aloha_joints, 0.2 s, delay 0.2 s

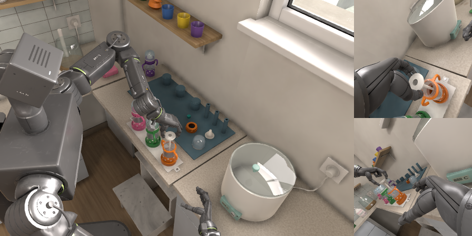R joints 40 25 -49 56 134 -72 -18, 499 -47 91, -64 76 -13, 76 65 0, 76, tips 13 -5 105, 18 83 105, 3 84 105, -10 84 102, -24 84 88. L joints 104 59 -116 136 46 -73 93, 443 192 177, -1 0 -100, -100 -10 1, 39, tips 13 -12 104, 20 -64 105, 5 -64 105, -8 -36 47, -18 -35 42. Torso joints 824. Base. Camera 336 -524 1028, 12 68 -72, 99 -13 5
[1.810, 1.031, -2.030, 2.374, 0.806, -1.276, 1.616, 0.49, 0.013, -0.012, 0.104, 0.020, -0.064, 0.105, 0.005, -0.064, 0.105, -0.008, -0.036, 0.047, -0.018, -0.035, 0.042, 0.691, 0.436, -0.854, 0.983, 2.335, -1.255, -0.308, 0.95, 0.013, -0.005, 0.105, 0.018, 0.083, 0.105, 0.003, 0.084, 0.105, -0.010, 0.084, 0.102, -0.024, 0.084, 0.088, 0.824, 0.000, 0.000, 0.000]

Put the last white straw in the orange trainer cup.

[1.702, 1.008, -2.070, 2.342, 0.666, -1.241, 1.676, 0.31, 0.015, -0.025, 0.102, 0.020, -0.059, 0.104, 0.005, -0.058, 0.104, -0.009, -0.036, 0.047, -0.018, -0.035, 0.043, 0.690, 0.433, -0.854, 0.976, 2.335, -1.258, -0.314, 0.95, 0.013, -0.006, 0.105, 0.018, 0.083, 0.105, 0.003, 0.084, 0.105, -0.010, 0.084, 0.102, -0.024, 0.084, 0.088, 0.826, 0.000, 0.000, 0.000]
